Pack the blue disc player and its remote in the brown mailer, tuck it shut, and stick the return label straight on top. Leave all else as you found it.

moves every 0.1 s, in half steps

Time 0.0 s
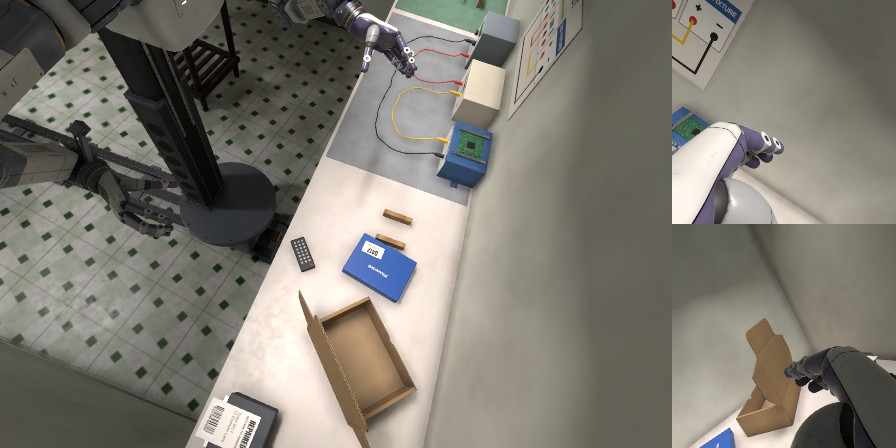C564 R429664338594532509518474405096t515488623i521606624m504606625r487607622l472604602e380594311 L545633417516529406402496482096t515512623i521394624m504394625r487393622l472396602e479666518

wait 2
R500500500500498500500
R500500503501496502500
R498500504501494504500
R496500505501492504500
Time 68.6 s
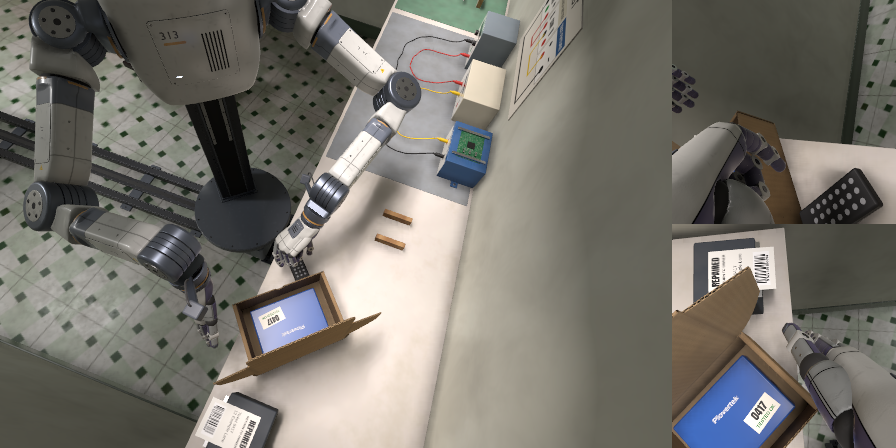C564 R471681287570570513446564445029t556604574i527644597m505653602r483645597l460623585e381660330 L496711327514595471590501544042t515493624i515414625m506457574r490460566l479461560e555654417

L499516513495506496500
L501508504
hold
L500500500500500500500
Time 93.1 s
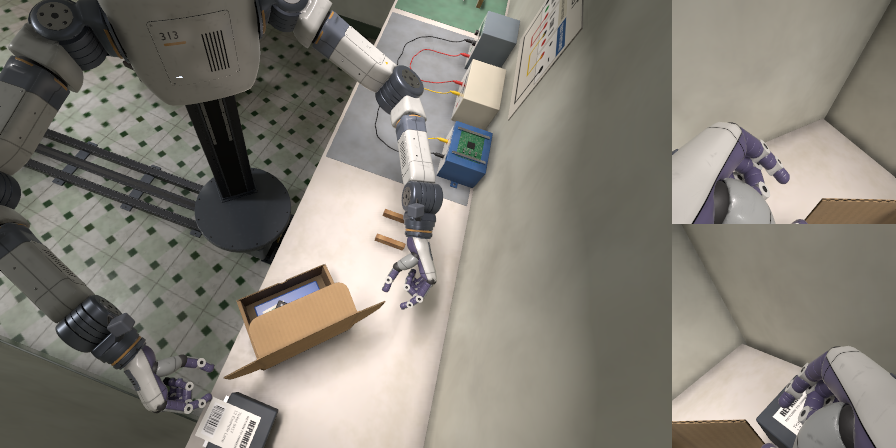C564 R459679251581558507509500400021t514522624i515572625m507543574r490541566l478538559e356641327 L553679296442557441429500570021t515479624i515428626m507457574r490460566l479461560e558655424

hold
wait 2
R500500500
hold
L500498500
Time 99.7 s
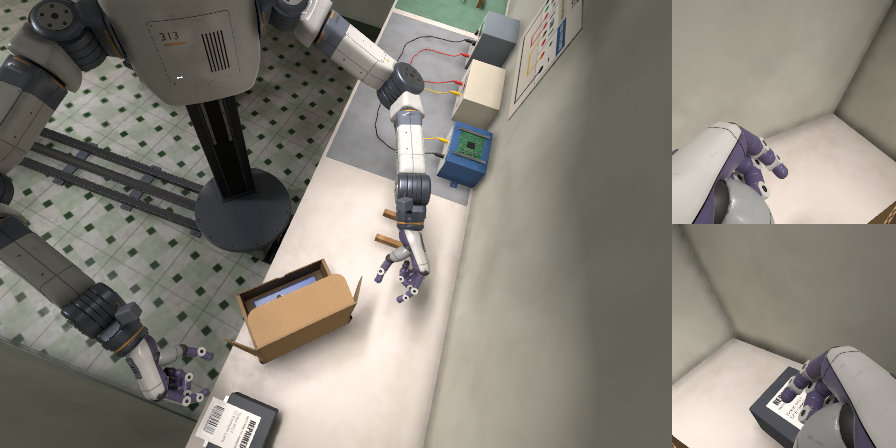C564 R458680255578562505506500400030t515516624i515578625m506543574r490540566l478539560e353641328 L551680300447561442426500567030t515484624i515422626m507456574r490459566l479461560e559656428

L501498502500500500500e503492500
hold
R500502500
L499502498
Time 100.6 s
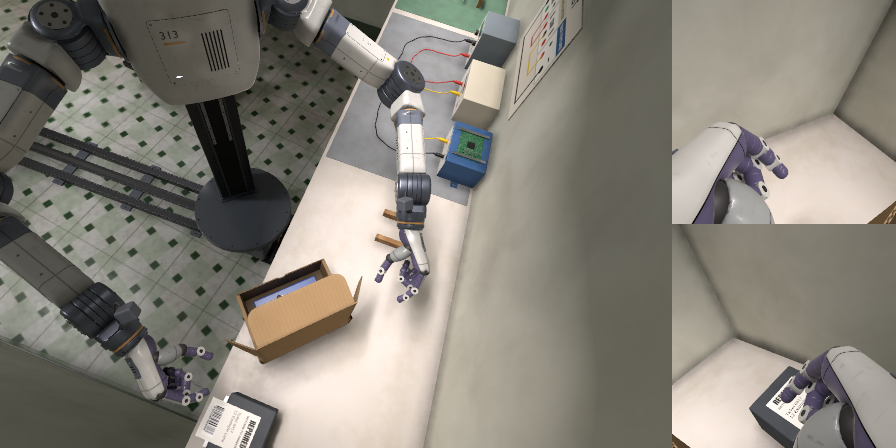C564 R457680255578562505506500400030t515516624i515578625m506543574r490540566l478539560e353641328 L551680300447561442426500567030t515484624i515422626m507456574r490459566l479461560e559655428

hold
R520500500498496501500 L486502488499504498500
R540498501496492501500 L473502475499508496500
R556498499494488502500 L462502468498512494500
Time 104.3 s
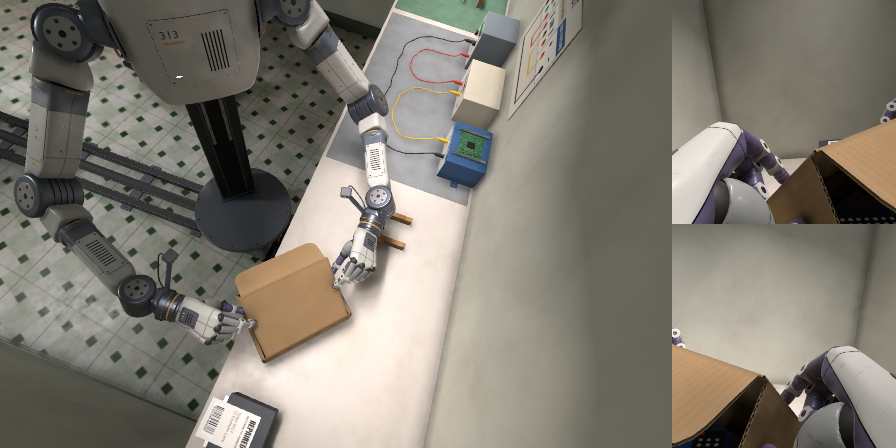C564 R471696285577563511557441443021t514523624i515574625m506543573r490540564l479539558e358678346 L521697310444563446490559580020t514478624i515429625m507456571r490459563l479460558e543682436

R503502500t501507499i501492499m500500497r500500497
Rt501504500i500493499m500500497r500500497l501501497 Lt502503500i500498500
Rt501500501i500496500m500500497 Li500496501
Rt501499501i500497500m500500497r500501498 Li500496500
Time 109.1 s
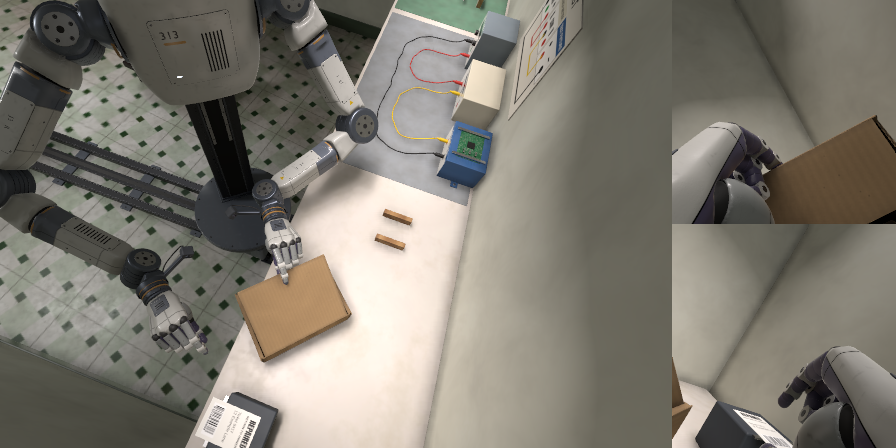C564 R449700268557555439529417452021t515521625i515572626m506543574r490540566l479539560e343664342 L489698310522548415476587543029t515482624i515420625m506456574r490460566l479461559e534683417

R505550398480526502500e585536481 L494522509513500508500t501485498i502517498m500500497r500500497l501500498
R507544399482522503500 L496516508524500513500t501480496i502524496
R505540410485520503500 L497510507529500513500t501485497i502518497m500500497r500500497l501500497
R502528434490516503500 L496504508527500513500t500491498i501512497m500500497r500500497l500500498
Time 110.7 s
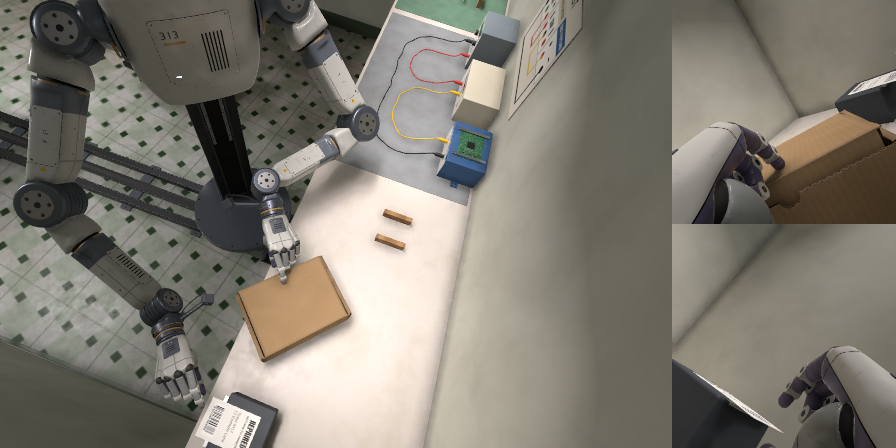C564 R450709245544547423523412460021t515521624i515572626m506543574r490540566l479539560e367672338 L486709317509580441461557572039t515488625i516412625m506457573r490460565l479460558e535683419

L498530501i499497500e498502504
L500530500i499500500l500500501
L500528500i499502500
Li500504500
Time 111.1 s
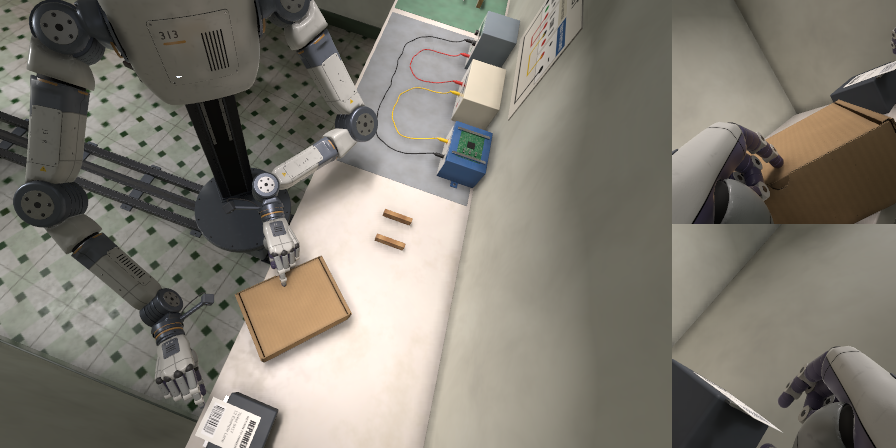C564 R450710245544547423523412460021t515521624i515572626m506543574r490540566l479539560e367672338 L485715317509580441461558572044t516492624i515409625m506457574r490460566l478461560e534684419

L500508500i500504500
Li500506500
hold
Li500507501
Li500508501
Li500509501
Li500510501
hold
Li500511500
R500502497 Li500511500
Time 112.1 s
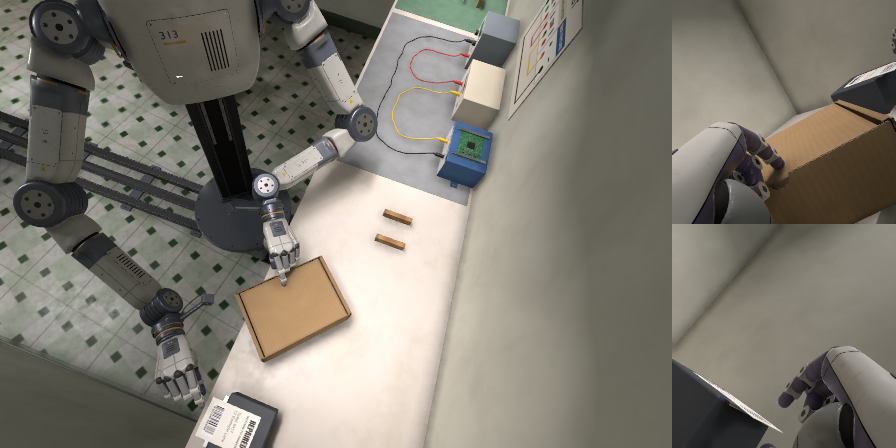C564 R450709245544547423523412460021t515521624i515572626m506543574r490540566l479539560e367672338 L485715317509580440461558571043t515492624i515411625m506457574r490460566l478461560e534684419

Li500511500
Li500512500
R500500500
Li501512500
L501496502t500497500i501506500
L502476503504502502500t500492500i501508500m500500498r500500499l501500499
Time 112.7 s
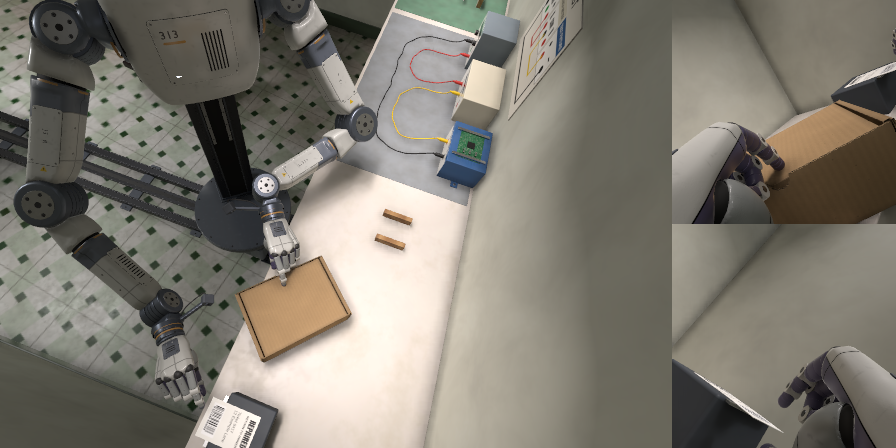C564 R450710245544547423523412460021t515521624i515572626m506543574r490540566l479539560e367672338 L486714317509580440461558572041t515491624i515413625m506457574r490460566l478461560e534684419

L520452500506502508500t500493500m500500497r500500497l501500498
L550434491508502514500t500492500i500507500m500500497l500500497e552456504
L580430485511504522500t500491499i500507499m500500497r500500497e571438513
L598434482514506527500t499500500i500502500m500500503r500500503l500501502e578426523
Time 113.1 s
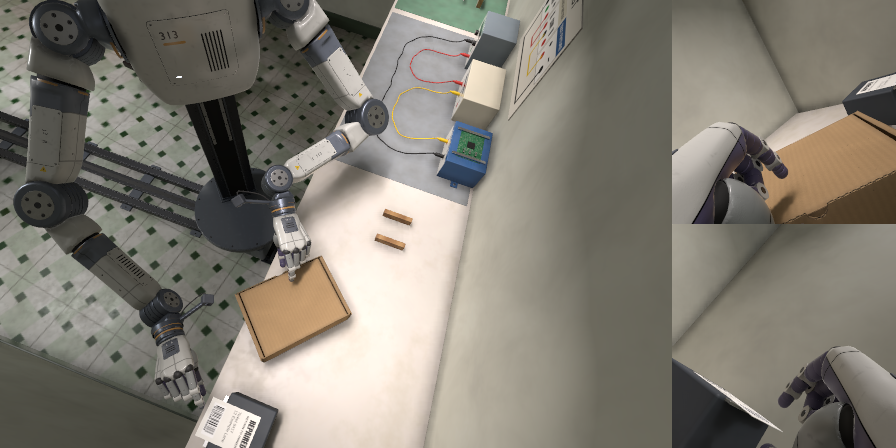C564 R450710245544547423523412460021t515521624i515572626m506543574r490540566l479539560e367672338 L493704316501583444458551575026t515481624i515423625m506456570r490460563l478460557e542676420

L606438480515506531500t500497500i500505500m500500503r500500503e575422530
L608440479515506531500t500502500i500499500m500500503e568418530
L605444482514506530500t500495499i500505499e559420527
L596448483513506528500t500501500i499500500m500500501
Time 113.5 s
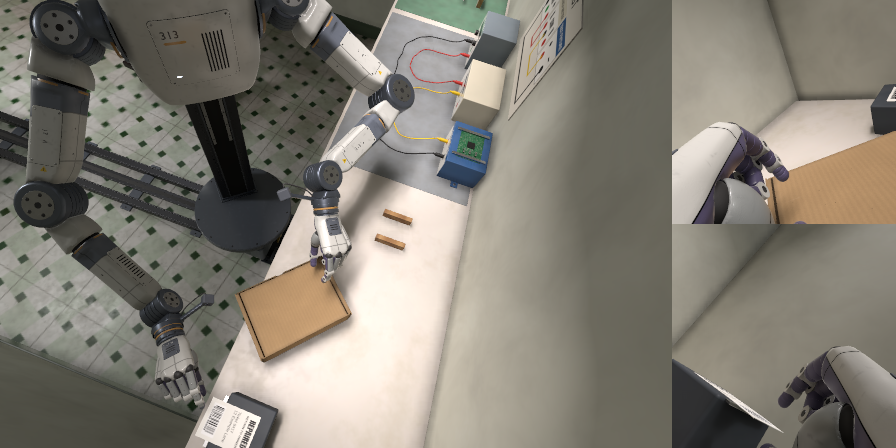C564 R450710245544547423523412460021t515521624i515572626m506543574r490540566l479539560e367672338 L511694313484586452453536580024t515480624i515426625m506457574r490460565l479461559e556661426

L577458487511504522500t500495500i500506500m500500499l500499499
L555470490507504517500t500500501i500500501m500500501l500499500
L530482493504502509500t501493499i501506499m500500499
L513494498t500502500i500499500m500500501l500500501
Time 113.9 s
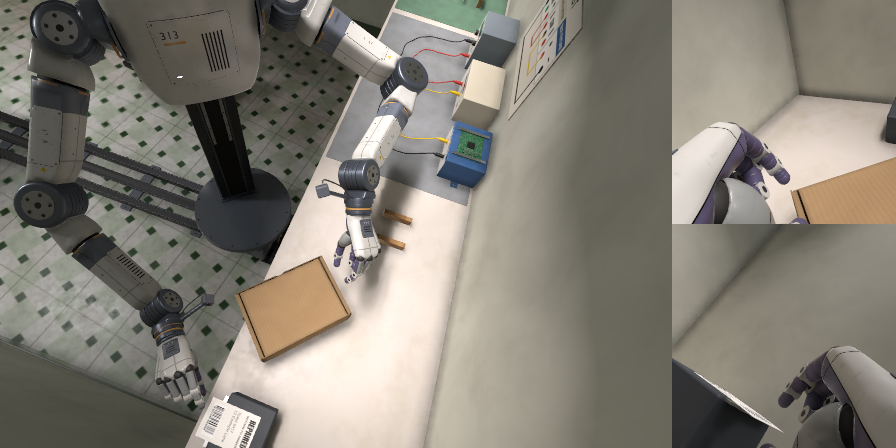C564 R450710245544547423523412460021t515521624i515572626m506543574r490540566l479539560e367672338 L525686311470586458451524584018t515477624i516429625m506457574r490460566l479461559e561652429

hold
hold
hold
R503502493500494500500t500501500i500499500
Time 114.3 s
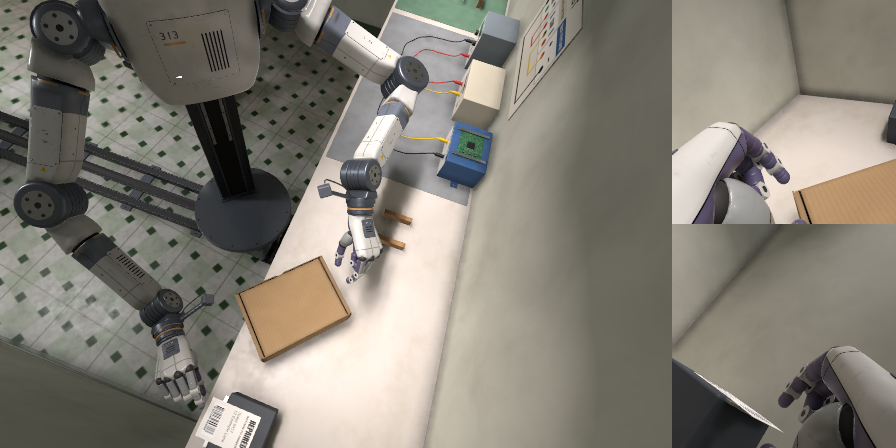C564 R450710245544547423523412460021t515521624i515572626m506543574r490540566l479539560e367672338 L525686311470586458451524584021t515479624i515428625m506457574r490460566l478461560e561652429

R502504486500488500500
R503506476500480500500t500506499i500494499m500500499r500500499l500500499
R505508472500476500500t500505500i500496500m500501500r500500499l500499500
R512506469500480500500t500503499i500497499l500500499
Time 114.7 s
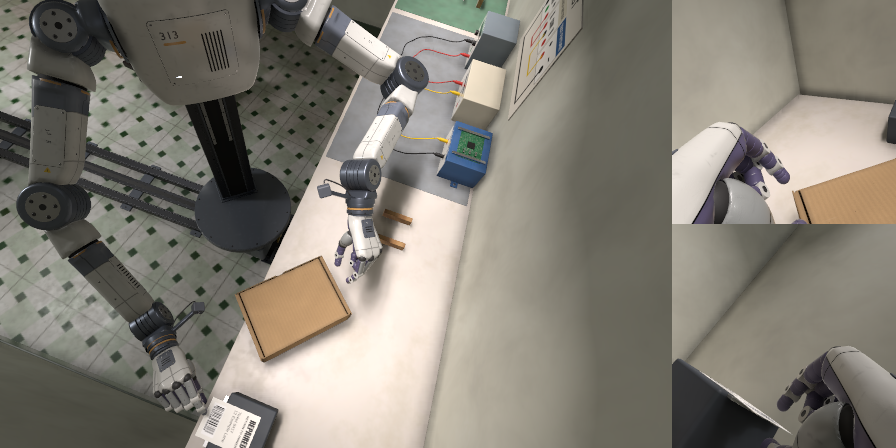C564 R452711241554547430529412463015t515526624i516568625m506544574r490540566l478539559e371669335 L525686311470586458451524584021t515479624i515428625m506457574r490460566l478461560e561652429

R516504471500488500500t500502500i500497500m500500501r500500501l501500500
R519502474r500500501
R516500478t500506499i500494499m500500498r500500498l500500499
Rt499500500i499500500m499500500r500500499l500500501
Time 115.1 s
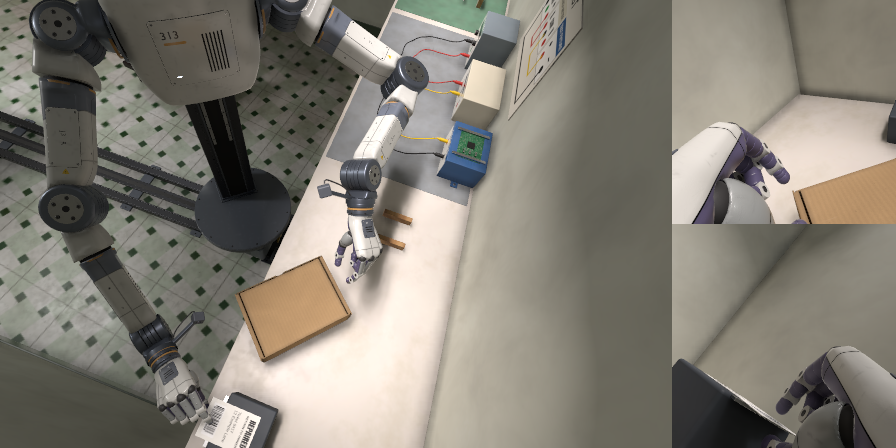C564 R455711236556547432530411464009t515530623i516563625m506544573r490540565l479539559e382668334 L525686311470586458451524584021t515479624i515428625m506457574r490460566l478461560e561652429

R504500495t500504499i500496499m500500499l500500499
Rt500499500i500501500m500500501r500500501l500500501
R500500500t500504499i500496499m500500499r500500499l500500499
Rt500501501i500499501m500500501r500500501l500500501
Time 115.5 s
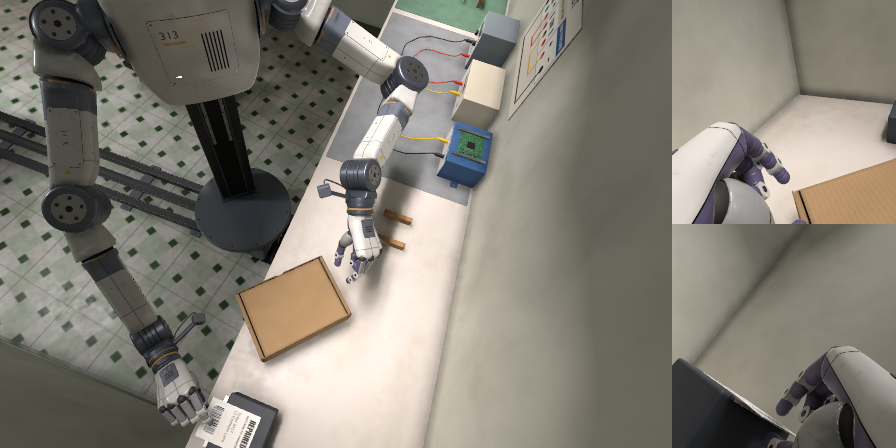C564 R455711236556547432530412464006t515531623i516562624m506543573r490540565l478539559e383668334 L525686311470586458451524584021t515479624i515428625m506457574r490460566l478461560e561652429

hold
Rt500501501i500498501
Rt500503500i500496500
Rt500504500i500495500
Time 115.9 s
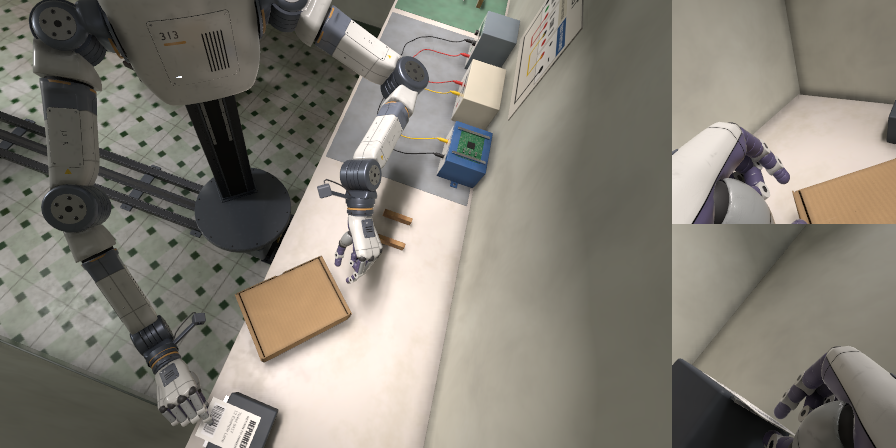C564 R455711236556547432530412464003t515533624i516559625m506543574r490540566l478539560e383667334 L525686311470586458451524584021t515479624i515428625m506457574r490460566l478461560e561652429

Rt500504500i501495500
Rt500503500i501495500
Rt500503500i501495500
Rt499503501i500495500
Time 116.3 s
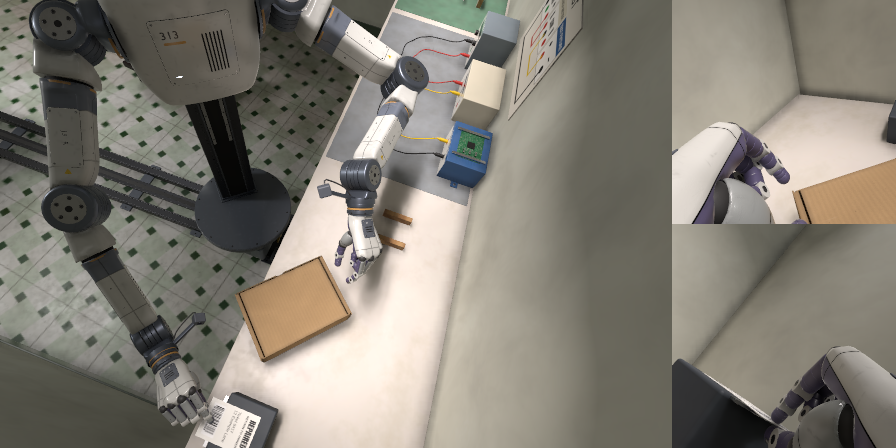C564 R455711236556547432530411464000t515537624i517554626m506543574r490540566l478539560e383667334 L525686311470586458451524584021t515479624i515428625m506457574r490460566l478461560e561652429

Rt500504500i500500499
Rt500505500
Rt501504498i501495498
Rt501508497i502490497m500500498r500500498l501500498
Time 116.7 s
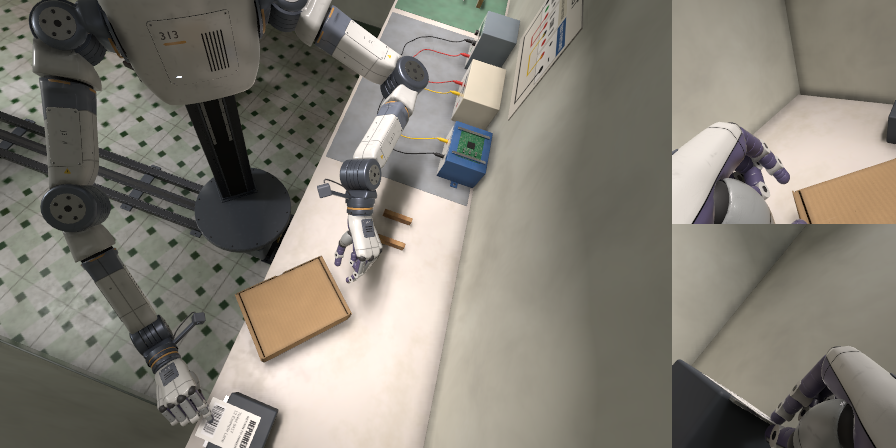C564 R455711236556546432530411464000t515538625i517553626m506543574r490540566l478539560e383667334 L525686311470586458451524584021t515479624i515428625m506457574r490460566l478461560e561652429

Rt501511496i502487496m500500497r500500497
Rm500500497r500500497l501500497
Rm500500497r500500497
Rt501508498m500500497r500500497l501500497
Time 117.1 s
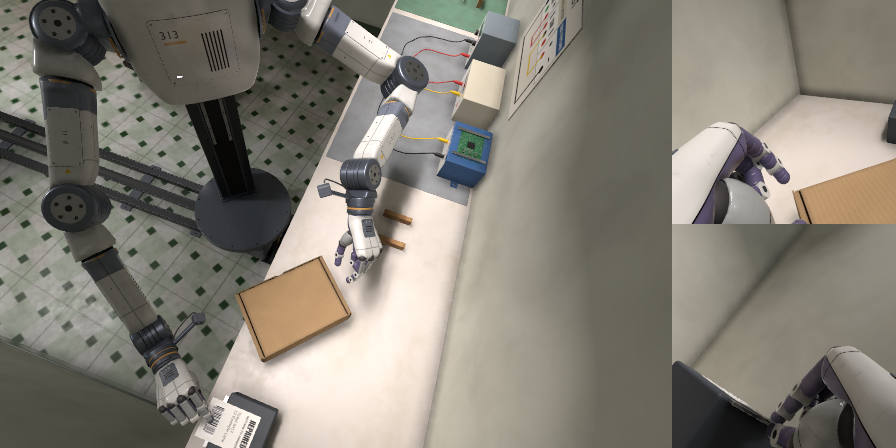C564 R455711236556546431529411465000t515540624i517552626m506544571r490540563l479539557e383667334 L525686311470586458451524584021t515479624i515428625m506457574r490460566l478461560e561652429

Rm500500497r500500497
hold
R500496500t501508497m500500497r500500497l500500498 L500502497502500503500t500498500i500501500
R498478501 L500506497504502509500t501491499i501508499m500500498r500499499l501500498
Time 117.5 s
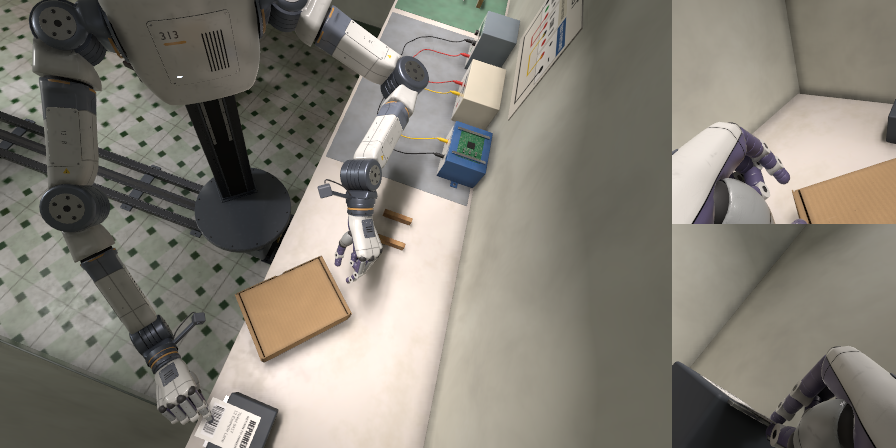C564 R455710236556546431530411465000t515540624i517552626m506544566r491540559l479539554e383667333 L525686311469586459451522584020t515478624i516429625m506457574r490460566l478461560e561652429

R497456502m500500497r500501498l500501498 L502510499509504516500t500498500i500502500m499500500r499500500l501500500
R495434506e432468487 L503514500513506525500t501491498i501509498m500500498r500500499l500500498
R493416507t501509497m500501498r499501499l500501499e427462488 L503514500514506530500t500499500i500501500m500500501r500500501l500500501
R494408509e433462492 L502514499513506528500t500492498i500508498m500500499r500500499l500500499
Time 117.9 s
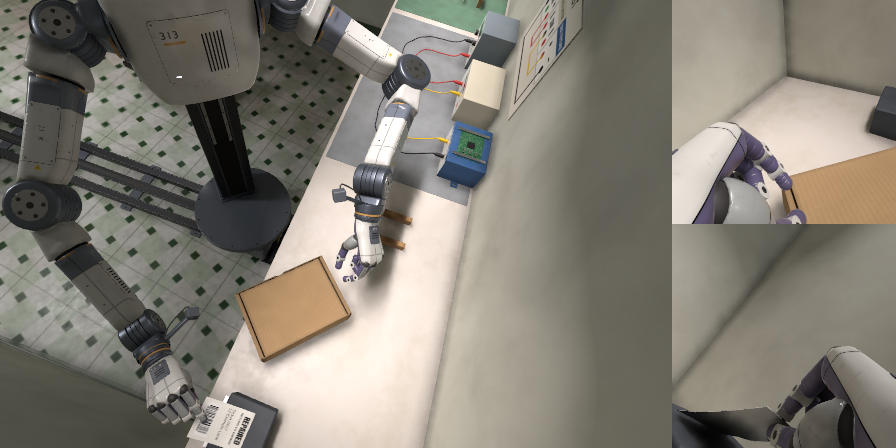C564 R454697237556547431530412464000t515540624i517550625m506544564r490541557l479540552e371662331 L525689311453582467451507587009t516471623i516436624m506457573r490460565l479461559e561650428

R497406510498498501500 L502512499510504520500t499501501i499499501m500500501r500500501l500500501
R502406513495496503500m500501499r500501499l500501499 L502508499507502513500t499504501i499495501
R512410521489492508500 L500504500503502508500
R527418530480488514500 Lt500504501
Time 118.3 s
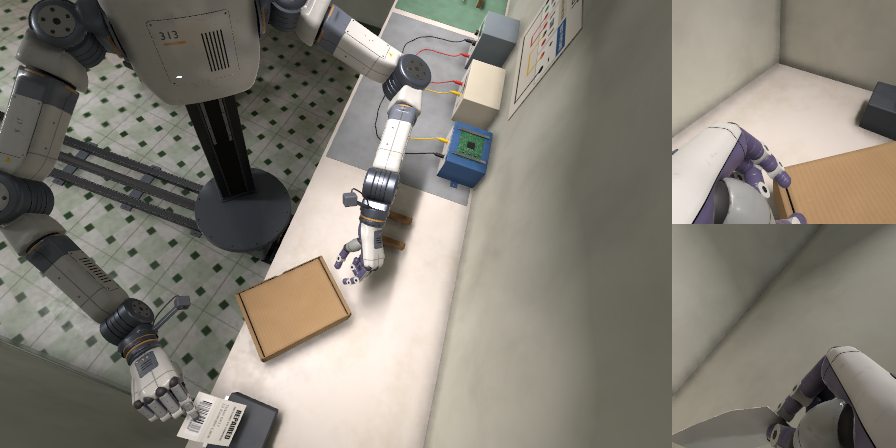C564 R456679240556545431534411470000t515540624i517550625m506545563r490541556l478541551e361656331 L525690311446579471453500588014t515473624i515432625m506457574r490460566l478461559e561650427

R538428536474486519500r500502499e484468492 Lm500500501
R542440539471486521500
R541446537469486522500
R537450535467488523500
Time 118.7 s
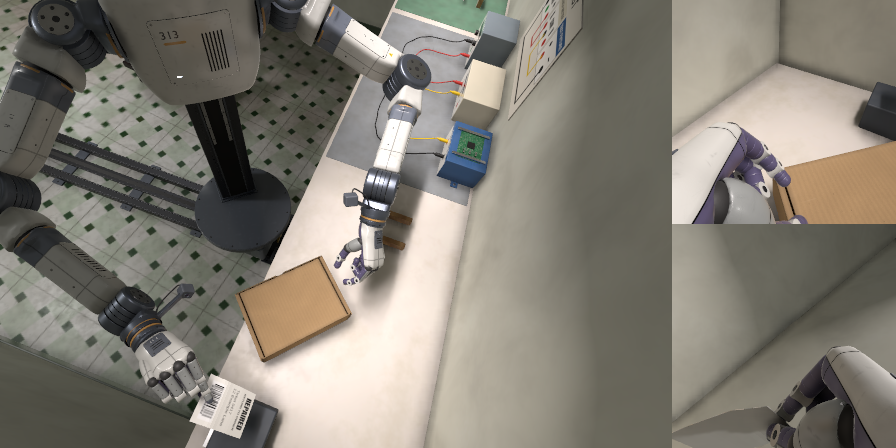C564 R463667247557539428549413491000t515540624i517550625m506545563r490543556l478541551e358651329 L525690311446579471453500588016t515475624i515431625m506457575r490460566l478461559e561649427

R532450531467490523500
R528454529467492523500
R525454524466494522500
R524460523466494522500
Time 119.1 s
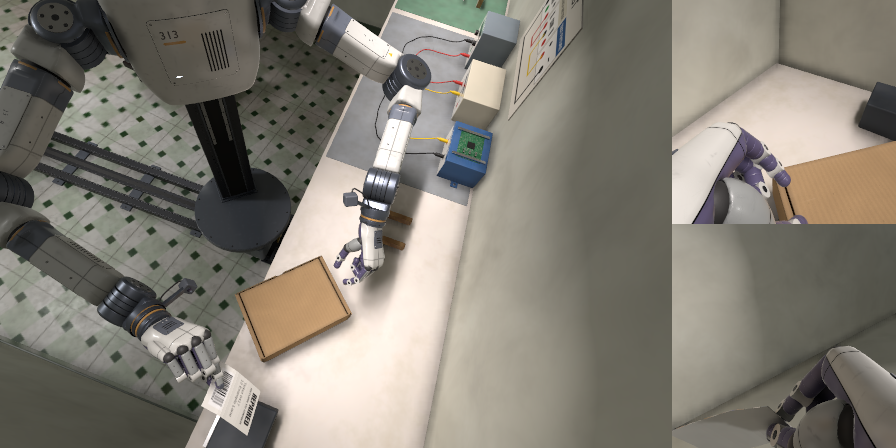C564 R468658252555532423560421510000t515540624i517550625m506545563r490543556l478541551e358647328 L525690311446579471453500588016t515475624i515431625m506457575r490460566l478461559e561649427

R522458521466496522500e501476492
R522458521466498522500
R521452519468500520500
R522446516467502519500
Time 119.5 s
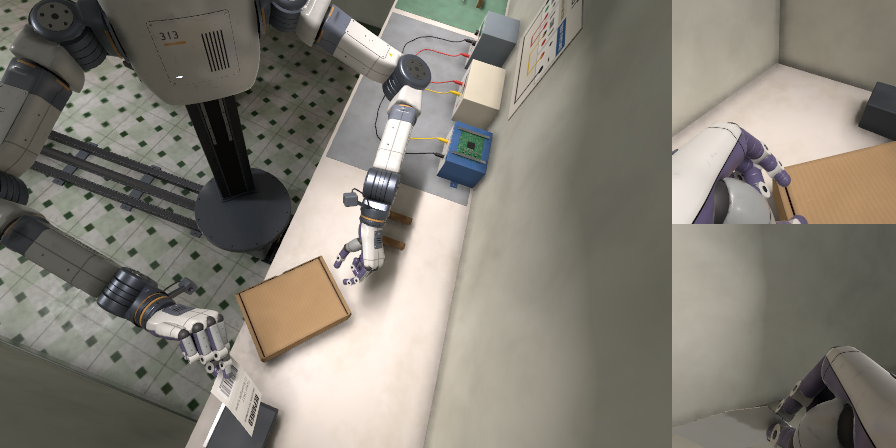C564 R472649256552521418571435528000t515540624i517550625m506545563r490543556l478541551e358644327 L525690311446579471453500588016t515475624i515431625m506457575r490460566l478461559e561650427

R524434517470504519500e508486494
R530424518474508519500e511456487
R536432523489504515500e514430482
R543464529511498512500e517420483
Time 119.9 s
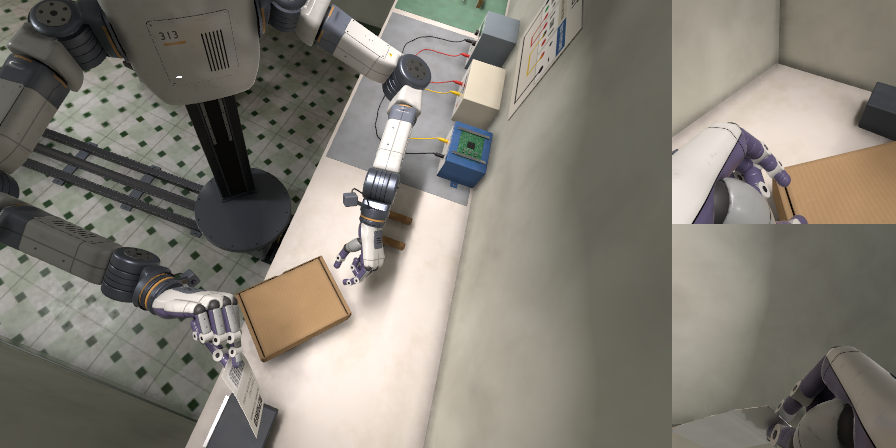C564 R479635260548514413579450535000t515540624i517550625m506545563r490543556l478541551e360636325 L525690311446579471453500588016t515475624i515431625m506457575r490460566l478461559e561650427

R539504531529492509500e521446488
R535532532536486506500e515476494
R529550533537482503500e513512498
R527556537534478500500e511542502
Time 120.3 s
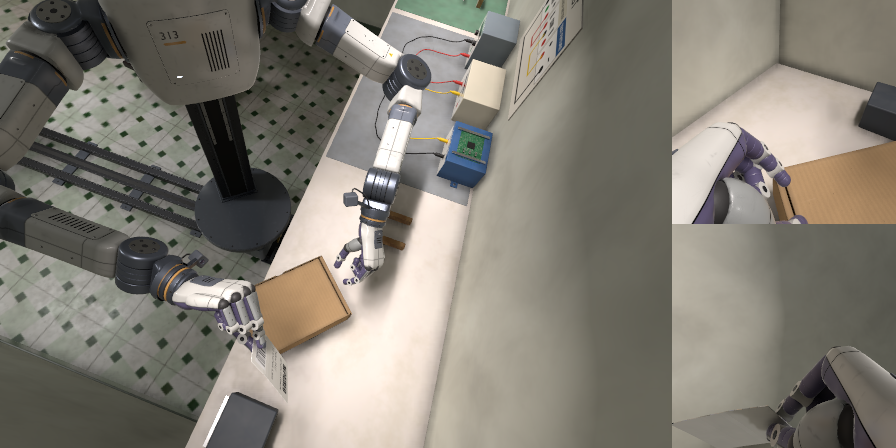C564 R486642267555535424578445531000t515540624i517550625m506545563r490543556l478541551e363630323 L525690311446579471453500588016t515475624i515431625m506457575r490460566l478461559e561650427

R525556541533476498500
R522558541532476497500
R520558542532474497500t503509497
R517560542531474495500e519594523
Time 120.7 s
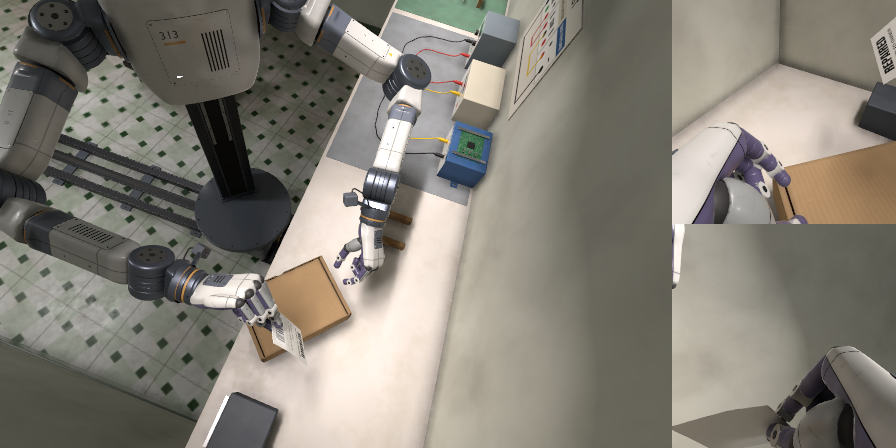C564 R491654276567549444572437531000t515540624i517550625m506545563r490543556l478541551e365645325 L525690311446579471453500588016t515475624i515431625m506457575r490460566l478461559e561649427

R513556542530474491500e519586526
R511556543529474489500e521582529
R510556542530474486500
R508554539530476486500
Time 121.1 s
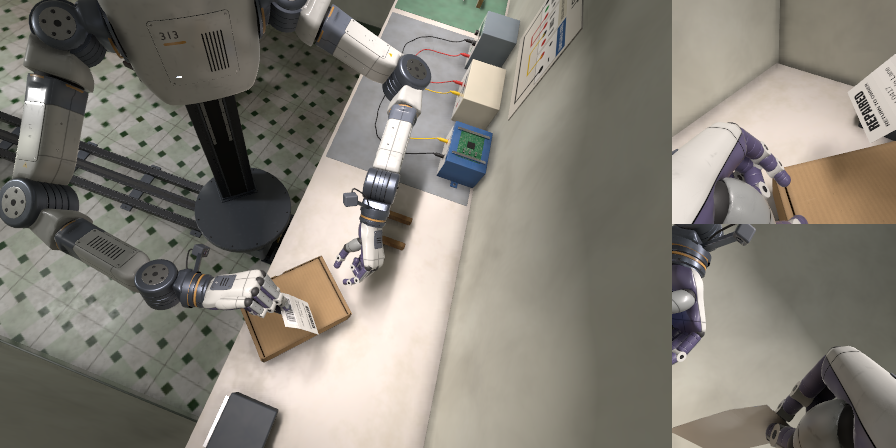C564 R493665285579552467561426528000t515540624i517550625m506545563r490543556l478541551e369661331 L525690311446579471453500588016t515475624i515431625m506457575r490460566l478461559e561650427

R504558536528476485500
R501560532527478483500e536574543
R497564527527480483500e543574550
R497562520526484484500
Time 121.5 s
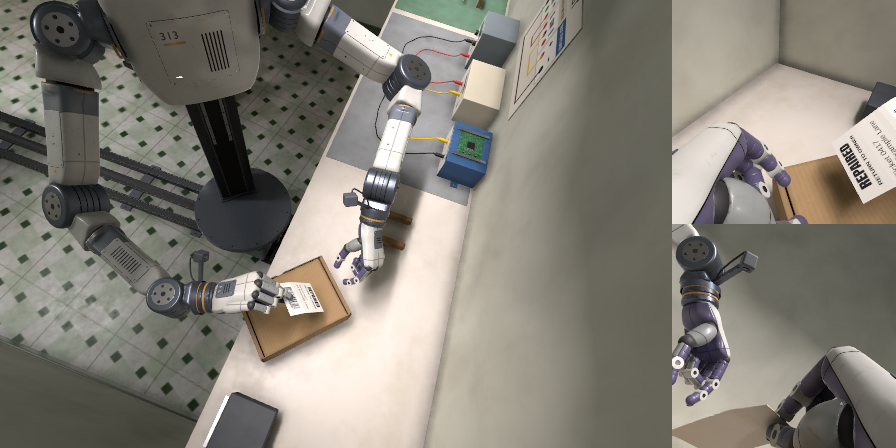C564 R493676292587547489549415521000t515540624i517550625m506545563r490543556l478541551e376676339 L525690311446579471453500588016t515475624i515431625m506457575r490460566l478461559e561650427

R496552515520488486500
R497538510513492491500
R498522504507494495500
Re509506506
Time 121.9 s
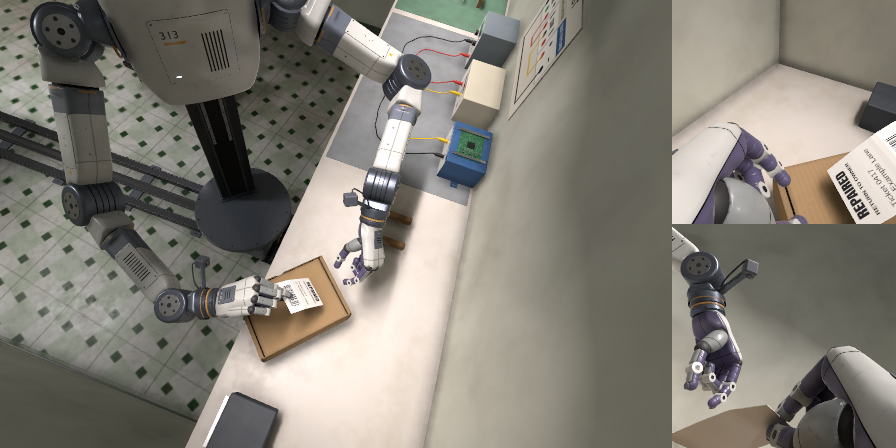C564 R493683294590543497543411517000t515540624i517550625m506545563r490543556l478541551e381681344 L525690311446579471453500588016t515475624i515431625m506457575r490460566l478461559e561649427

hold
hold
hold
hold
R501506502504504502500 L492506496
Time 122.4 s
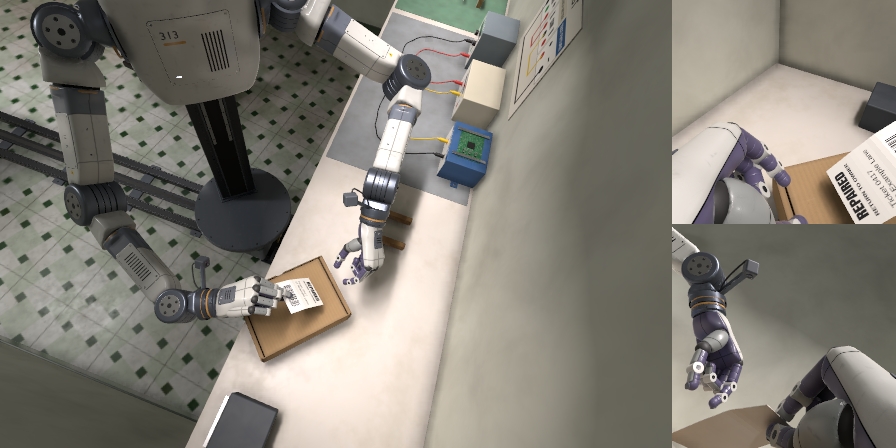C564 R493683294590543497543411517000t515540624i517550625m506545563r490543556l478541551e382682344 L525690311446579471453500588016t515475624i515431625m506457575r490460566l478461559e561650427

R503514505508508504500 L484512492
R503528505508508504500 L476516487
R501538502 L473518487
R500540500501502502500 L470518485
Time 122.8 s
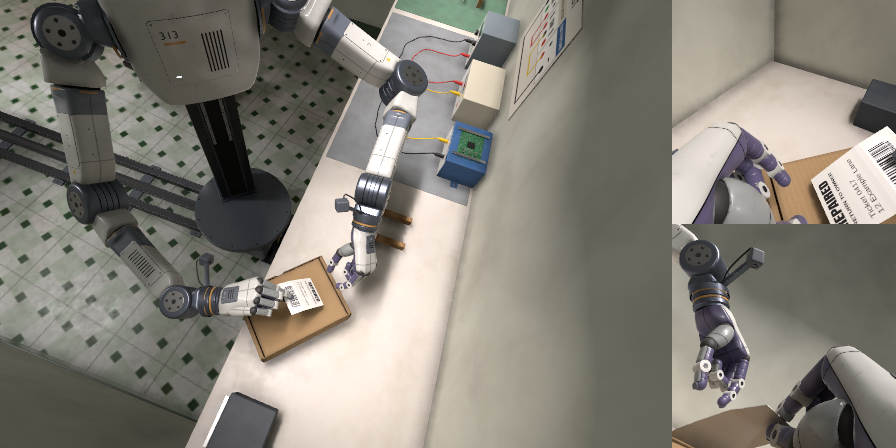C564 R493689295589545495546412511000t515540624i517550625m506545563r490543556l478541551e381684347 L520693309446579471453500588016t515475624i515431625m506457575r490460566l478461559e559652424

R497532500498500504500 L471520484
R493522497494500512500 L471518484
R489520495491500521500 L472520485e488510479
R488516494487500529500 L471520487
